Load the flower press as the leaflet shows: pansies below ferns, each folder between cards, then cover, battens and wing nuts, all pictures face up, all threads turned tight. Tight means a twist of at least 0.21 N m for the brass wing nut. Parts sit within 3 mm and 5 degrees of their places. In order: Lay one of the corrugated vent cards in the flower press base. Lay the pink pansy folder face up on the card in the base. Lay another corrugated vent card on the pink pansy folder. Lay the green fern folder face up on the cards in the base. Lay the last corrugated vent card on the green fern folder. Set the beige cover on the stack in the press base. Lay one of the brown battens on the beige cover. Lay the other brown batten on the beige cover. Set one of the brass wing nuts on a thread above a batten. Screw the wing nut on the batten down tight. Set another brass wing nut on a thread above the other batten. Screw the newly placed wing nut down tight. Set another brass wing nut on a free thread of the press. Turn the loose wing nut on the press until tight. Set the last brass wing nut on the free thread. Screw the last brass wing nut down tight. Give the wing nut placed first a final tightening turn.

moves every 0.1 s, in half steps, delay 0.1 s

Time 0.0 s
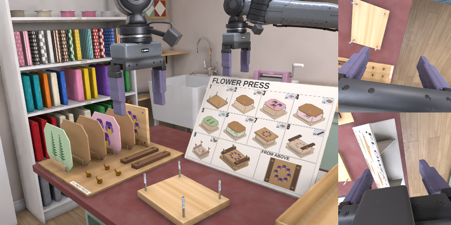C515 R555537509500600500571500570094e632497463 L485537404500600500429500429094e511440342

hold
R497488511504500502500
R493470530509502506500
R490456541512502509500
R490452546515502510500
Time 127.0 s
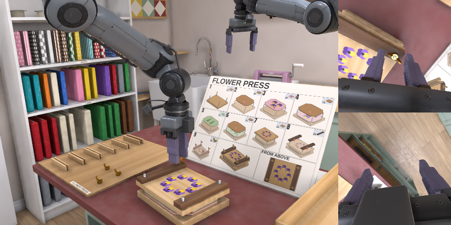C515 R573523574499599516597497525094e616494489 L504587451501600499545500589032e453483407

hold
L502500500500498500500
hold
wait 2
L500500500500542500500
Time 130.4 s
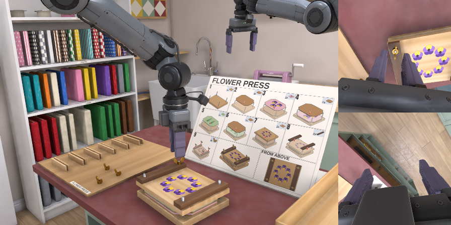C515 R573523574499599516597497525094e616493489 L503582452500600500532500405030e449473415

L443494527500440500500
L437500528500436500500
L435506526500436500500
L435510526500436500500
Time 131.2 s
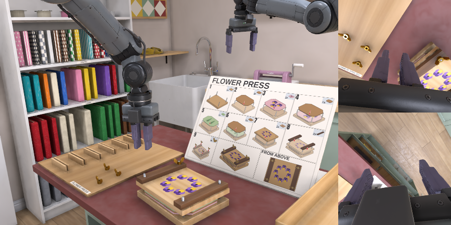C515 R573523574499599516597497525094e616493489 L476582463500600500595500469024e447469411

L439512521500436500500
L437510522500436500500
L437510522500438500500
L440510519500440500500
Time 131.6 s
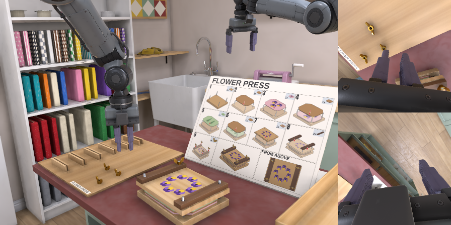C515 R573523574499599516597497525094e616494489 L462585468501600500598500518024e447470411

L448508516500446500500
L458510515500454502500
L466514513500462502500
L477516510500470500500
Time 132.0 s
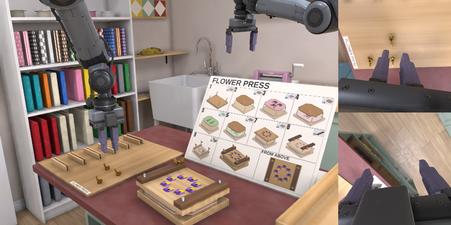C515 R573523574499599516597497525094e616494489 L450587472501600499582500557024e448472413

L486518504500478500500
L494514501500488500500
L498506500500496500500
hold
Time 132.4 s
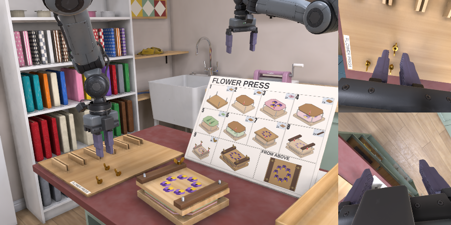C515 R573523574499599516597497525094e616494489 L447591473501600499571500571024e450475416

L500500500
hold
L502512500
L502534502500502502500
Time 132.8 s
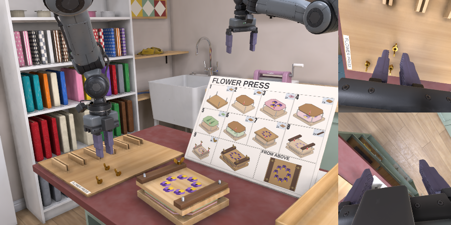C515 R573523574499599516597497525094e616494489 L447591473501600500571500571024e450475416

L502546502
L502542500
L500528498
hold
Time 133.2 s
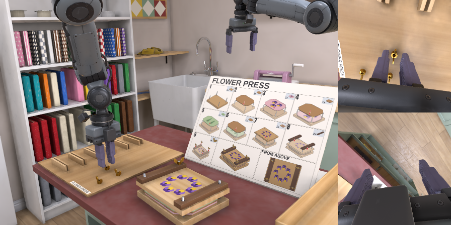C515 R573523574499599516597497525094e616494489 L447600473500600500571500570024e454480419

L498502500
L498500502500500502476
hold
hold
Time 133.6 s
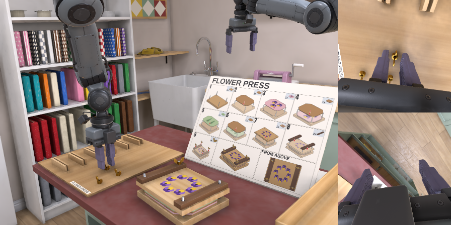C515 R573523574499599516597497525094e616494489 L447600473499600500571501570024e454480419

hold
hold
hold
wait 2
L502474498500498500500
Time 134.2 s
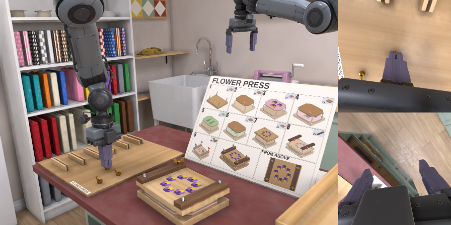C515 R573523574499599516597497525094e616494489 L447600473499600500571501570002e454480419

L507448491500494500500
L523442466500482498500
L546452440499472496500
L557462425500468498500
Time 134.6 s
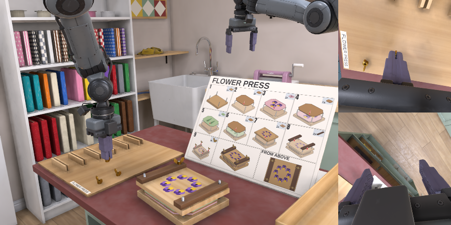C515 R573523574499599516597497525094e616494489 L450591470499600500566500575002e450475413

L561470422500466498500
L565476421498464498500
L565480421498464498500
L565482421500466498500
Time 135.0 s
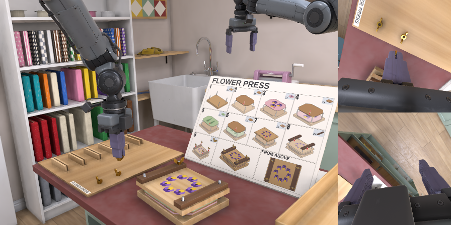C515 R573523574499599516597497525094e616494489 L463584453500600500545500589002e445467398

L565484419500468500500
L567486419500468500500
L567488421500468500500
L565488421500468500500
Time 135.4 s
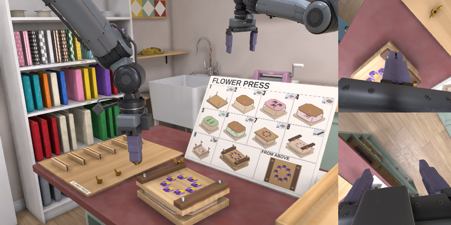C515 R573523574499599516597497525094e616494489 L478580436500600500521500598002e444461389

L565488421500468500500
L565488421500470500500
L565490421500472500500
L560494428500474500500
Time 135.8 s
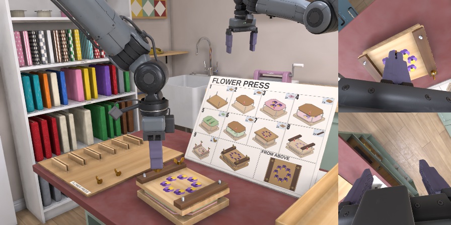C515 R573523574499599516597497525094e616494489 L492578418500600500496500600002e444458383

L551500438500476500500
L538508454500482500500
L524516470500486500500
L512512488
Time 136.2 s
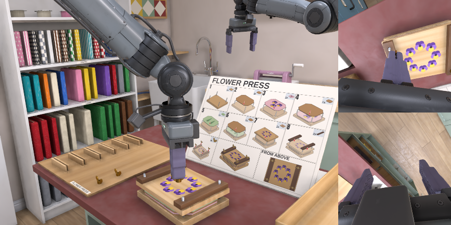C515 R573523574499599516597497525094e616494489 L503578404499600500479500598002e445460380

L503504495
hold
hold
hold
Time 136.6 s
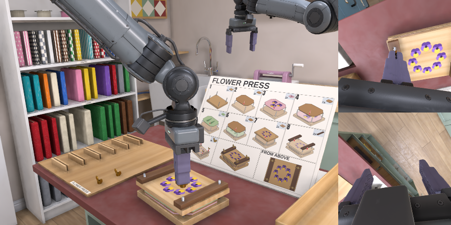C515 R573523574499599516597497525094e616494489 L505579403500600500475500597002e445461379

L500504502e499502508
L500510502
L500512502
L500512498
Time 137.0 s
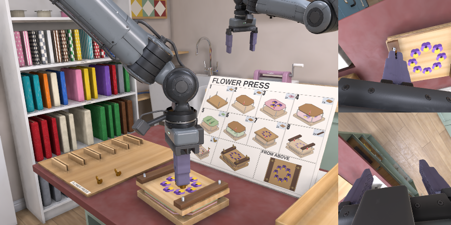C515 R573523574499599516597497525094e616493489 L505580403500600500476500597002e445462380

L498512500502500500500
L500510500
L502510500
L500512500
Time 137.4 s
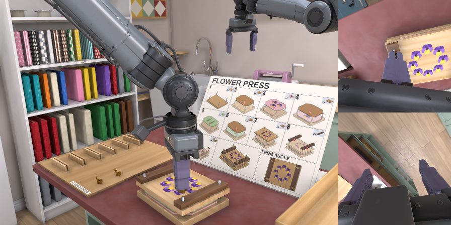C515 R573523574499599516597497525094e616493489 L505583403500600500476499597002e446463380

L500512498
L500510498
L500510500
hold
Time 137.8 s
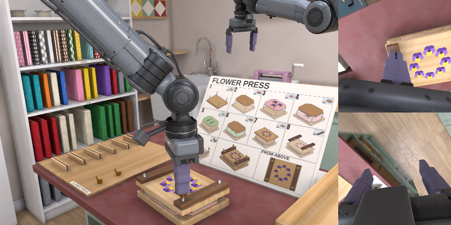C515 R573523574499599516597497525094e616493489 L505585403500600500476500597002e446465380

hold
L500500500500500500510
L500500500500500500506
hold
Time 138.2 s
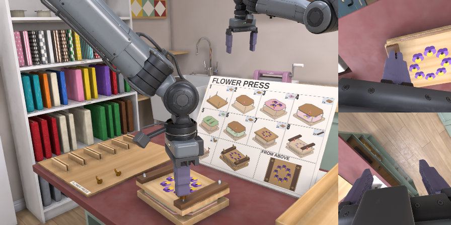C515 R573523574499599516597497525094e616493489 L505586403500600500476500597002e447466381

hold
hold
hold
hold
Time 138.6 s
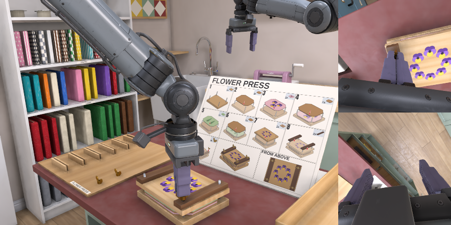C515 R573523574499599516597497525094e616493489 L505586403500600500476500597005e447466381

hold
L500500500500540500500
L500500500500582500500
L500502500500596500500
L500502500500596500500
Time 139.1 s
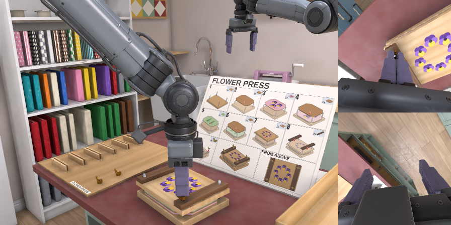C515 R573523574499599516597497525094e616493489 L505586403500600500515500599006e447465381

L500502500500596502500
L500502500500596502500
L500502500500598500500
L500502500500598500500
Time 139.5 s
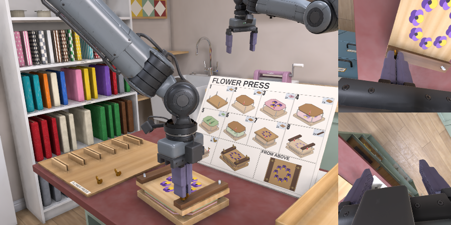C515 R573523574499599516597497525094e616493489 L505587403500600501578500563006e446466382

L500500500500596500500
L500500498500596500500
L500500498500596502500e498500512
L500500498500598502500
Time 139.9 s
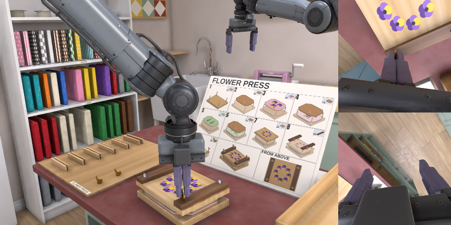C515 R573523574499599516597497525094e616493489 L505587403500600501600500494006e446466383

L498500500500598500500
L498500500498590500536
L500500500500556500500
hold
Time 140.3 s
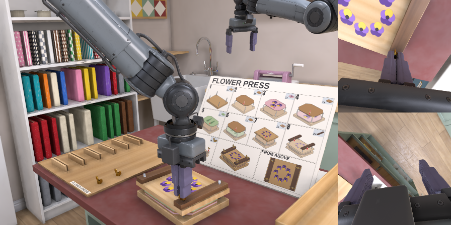C515 R573523574499599516597497525094e616493489 L505587403500600500573500432006e446466385

L500500500500502500500
hold
hold
L500500500500492500500
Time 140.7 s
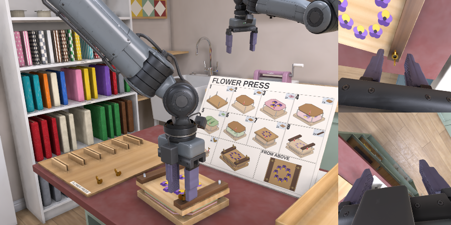C515 R573523574499599516597497525094e616493489 L505587403500600501571500430042e446466385

L500500500500454500500
L500500500500412500500
L500500500500394500500
L500500500500392500500
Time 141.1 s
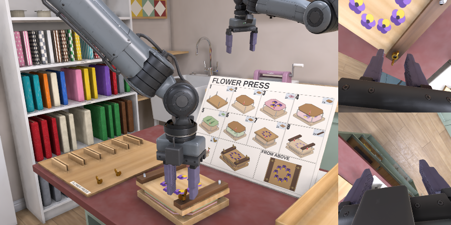C515 R573523574499599516597497525094e616493489 L505587403500600500595500468042e446466384

L500500500500390500500
L500500500500390500500
L500500500500392500500
L500500500500392500500
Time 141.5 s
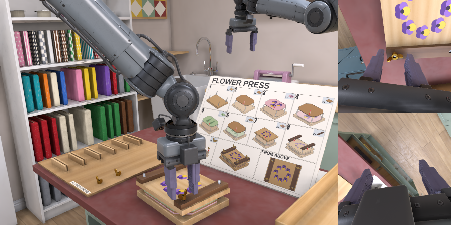C515 R573523574499599516597497525094e616493489 L505587403499600500587500549042e446466383

L500500500502390500500
L500500500502390500500e500500498
L500500500500392498500
L498500502500392498500
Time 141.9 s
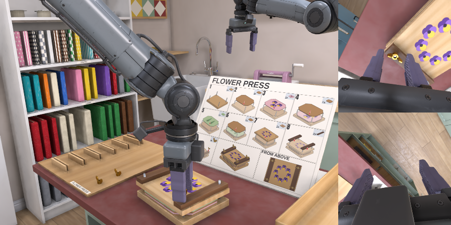C515 R573524574499599516597497525094e616493489 L505587403500600501522499598042e447466381

L500500498500390500500
L500500500500390500500
L500500500500390500500
L500500500500390500500
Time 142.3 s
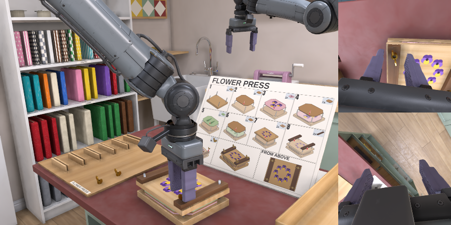C515 R573523574499599516597497525094e616494489 L505587403500600500442499582042e447466380

L502500500500392498500
L500500500500392498500
L498500500500392500500
L500500500500390500500
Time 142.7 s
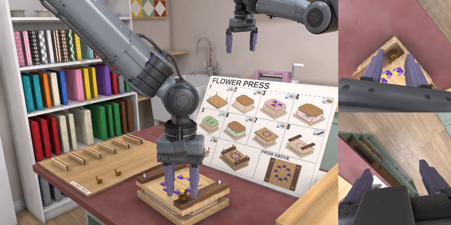C515 R573523574499599516597497525094e616494489 L505587403500600500401500512042e448466378

L502500500500390500500e500500500
L500500500500392500500
L498500502502392500500
L500500498500390498500
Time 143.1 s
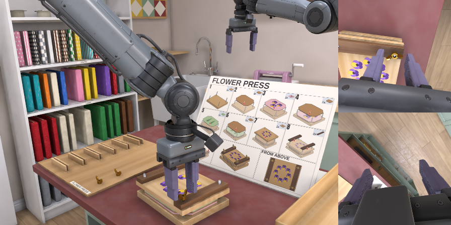C515 R573523574499599516597497525094e616493489 L505587403500600500425500434042e448467377

L500500500500390498500
L500500502500398500466
L502500500500430500500
L502500500500462500500
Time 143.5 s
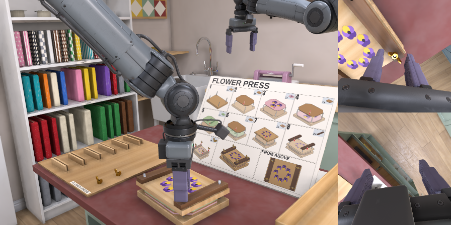C515 R573523574499599516597497525094e616493489 L505587403500600500493500400042e448467375

L500500502500478500500e504502487
L502500502500482500500e513506468
L505500503502482500500e522510448
L502500502502480500500e533512436
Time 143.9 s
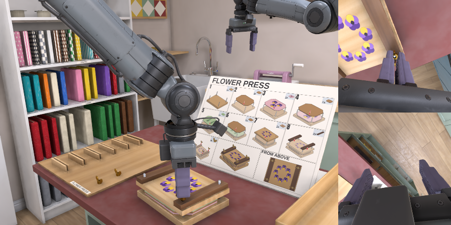C515 R573523574499599516597497525094e616493489 L505587403500600500511500401006e450467372

L500500500500480500500e535512438
L498500500500482500500e538512442
L496500503500482500500e540512443
L498500500500480500500e543512447
